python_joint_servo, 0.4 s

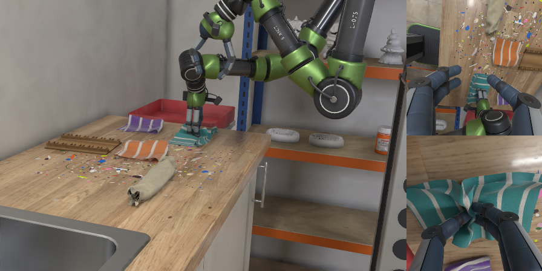R joints -30 24 68 -36 -109 -67, 541 -25 928, 0 1 -100, 0 100 1, 0, tips 0 -12 145, 12 3 146, -12 4 146. L joints -9 -2 144 -12 -96 -169, 438 192 1162, 10 0 -99, 99 14 10, 42, tips 0 30 145, 12 -29 147, -12 -29 147. Torso joints 767. Base. Camera 93 1395 1330, 27 -92 -27, -95 -30 5
right.servo_j([-0.522, 0.414, 1.184, -0.623, -1.909, -1.166])
right.gripper.move(0.000)
right.move_thumb(0.000, -0.012, 0.145)
right.move_index(0.012, 0.003, 0.146)
right.move_middle(-0.012, 0.004, 0.146)
left.servo_j([-0.153, -0.040, 2.509, -0.203, -1.684, -2.952])
left.gripper.move(0.042)
left.move_thumb(0.000, 0.030, 0.145)
left.move_index(0.012, -0.029, 0.147)
left.move_middle(-0.012, -0.029, 0.147)
torso.move(0.767)
base.move(0.000, 0.000, 0.000)

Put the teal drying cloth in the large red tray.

right.servo_j([-0.523, 0.402, 1.219, -0.628, -1.924, -1.175])
right.move_thumb(0.000, -0.006, 0.143)
right.move_index(0.012, -0.001, 0.144)
right.move_middle(-0.012, 0.000, 0.145)
left.servo_j([-0.153, -0.041, 2.510, -0.203, -1.685, -2.952])
